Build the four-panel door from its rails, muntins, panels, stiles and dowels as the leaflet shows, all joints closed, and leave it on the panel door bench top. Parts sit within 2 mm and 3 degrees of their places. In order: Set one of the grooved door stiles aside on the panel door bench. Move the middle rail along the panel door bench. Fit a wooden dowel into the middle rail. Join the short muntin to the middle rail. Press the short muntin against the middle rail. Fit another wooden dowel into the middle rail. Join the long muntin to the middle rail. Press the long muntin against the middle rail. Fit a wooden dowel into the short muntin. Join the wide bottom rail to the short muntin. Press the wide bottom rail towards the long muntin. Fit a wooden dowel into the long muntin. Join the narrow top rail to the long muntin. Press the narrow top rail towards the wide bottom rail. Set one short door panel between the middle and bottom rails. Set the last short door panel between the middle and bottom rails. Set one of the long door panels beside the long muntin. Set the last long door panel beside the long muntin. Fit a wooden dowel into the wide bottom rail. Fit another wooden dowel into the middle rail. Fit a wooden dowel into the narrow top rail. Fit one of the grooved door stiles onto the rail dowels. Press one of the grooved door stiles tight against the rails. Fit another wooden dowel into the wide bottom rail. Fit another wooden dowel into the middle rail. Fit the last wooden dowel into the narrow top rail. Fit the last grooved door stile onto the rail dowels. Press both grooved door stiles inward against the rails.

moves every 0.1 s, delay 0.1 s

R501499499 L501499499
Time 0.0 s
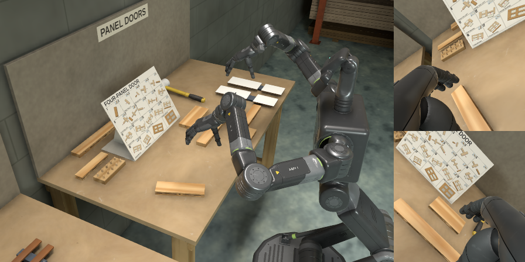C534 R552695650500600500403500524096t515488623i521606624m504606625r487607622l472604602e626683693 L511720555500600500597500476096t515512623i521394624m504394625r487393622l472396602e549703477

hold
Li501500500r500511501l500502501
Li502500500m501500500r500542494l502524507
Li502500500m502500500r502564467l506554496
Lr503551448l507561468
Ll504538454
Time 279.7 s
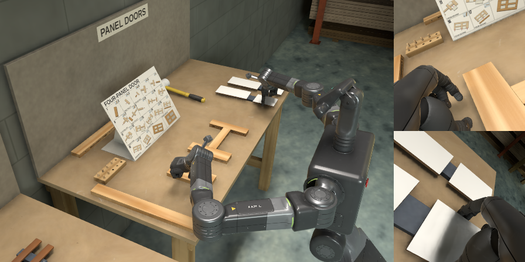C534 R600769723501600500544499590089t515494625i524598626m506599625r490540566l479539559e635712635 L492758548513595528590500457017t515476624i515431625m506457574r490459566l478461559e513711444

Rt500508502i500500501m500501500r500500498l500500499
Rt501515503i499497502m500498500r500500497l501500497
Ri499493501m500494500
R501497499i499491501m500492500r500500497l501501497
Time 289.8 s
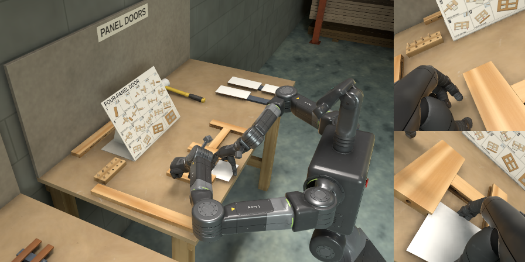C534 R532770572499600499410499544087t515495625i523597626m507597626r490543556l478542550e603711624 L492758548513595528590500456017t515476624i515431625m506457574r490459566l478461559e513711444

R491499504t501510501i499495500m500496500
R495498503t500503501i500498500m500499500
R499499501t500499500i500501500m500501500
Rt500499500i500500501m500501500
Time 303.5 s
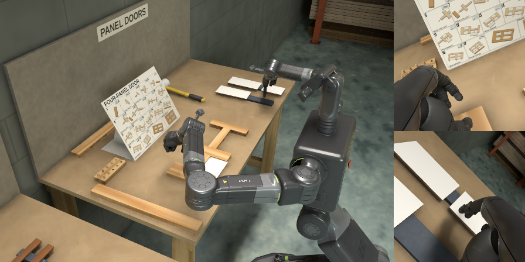C534 R602757734498600504523497597096t515488623i523606624m507606626r490540566l479539559e660707658 L484742571513595528591500458017t515476624i515431625m506457574r490459566l478461559e507704467

R531498546499514499500
R530501543498513498500
R524500536499511499500
R518500527499508499500
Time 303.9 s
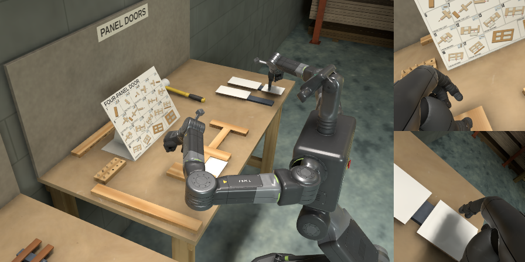C534 R612757750499600501539500592096t515488623i523606624m507606626r490540566l479539559e650706660 L484742571513595528591500458017t515476624i515431625m506457574r490459566l478461559e507704467

R510499514500504499500
R504498504501502499500
hold
hold
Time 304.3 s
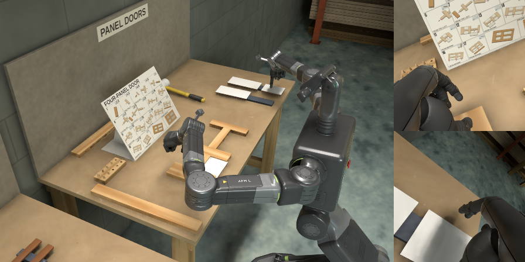C534 R616758756500600500544500590096t515488623i523606624m507606626r490540566l479539559e640706662 L484743571513595528591500458017t515476624i515431625m506457574r490459566l478461559e507704467

hold
hold
hold
R499498497
hold
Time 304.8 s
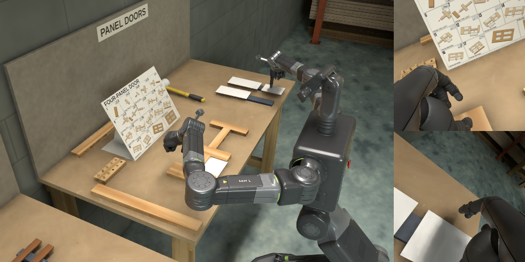C534 R616758756500600501544499590096t515488623i523606624m507606626r490540566l479539559e640706662 L484743571513595528591500458017t515476624i515431625m506457574r490459566l478461559e507704467

hold
hold
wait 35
R500503498
R501508499
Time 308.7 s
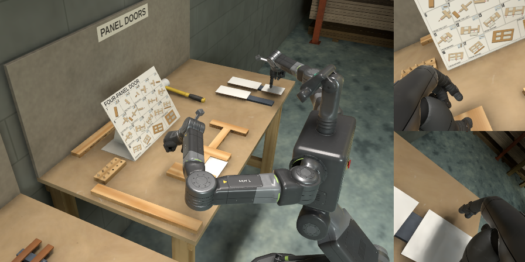C534 R615758756500600501544499590096t515488623i523606624m507606626r490540566l479539559e640706662 L484743571513595528591500458017t515476624i515431625m506457574r490459566l478461559e507704467

R501513499500499500500
R501515498
R501515498
R501514498
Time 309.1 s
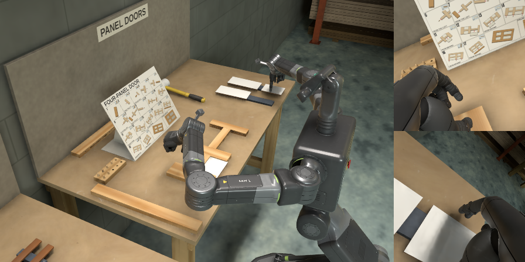C534 R616765756501600501544499590096t515488623i523606624m507606626r490540566l479539559e640709662 L484743571513595528591500458017t515476624i515431625m506457574r490459566l478461559e507704467

R500511499
R500507498
R500503498
hold
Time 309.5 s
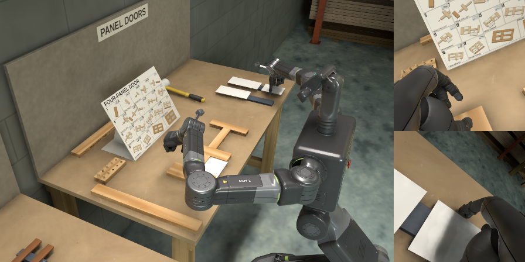C534 R615769756500600501544499590096t515488623i523606624m507606626r490540566l479539559e640710661 L484743571513595528591500458017t515476624i515431625m506457574r490459566l478461559e507704467

hold
Rt500509502i500497501m500498500
Rt500511502i500492501m500492500
Ri500489501m500489500
Rt500506500i500488500m500489500
